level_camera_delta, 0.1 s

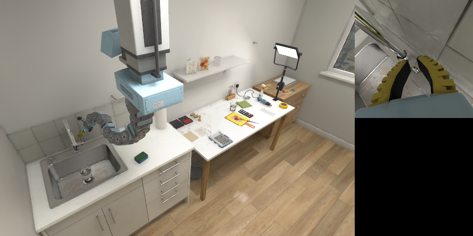R -802 1061 1263, -68 73 -2, -1 1 100, 17. Base. Camera 1361, 0 58 82, 100 0 0

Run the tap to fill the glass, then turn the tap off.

R500500500500500500515 B500500500
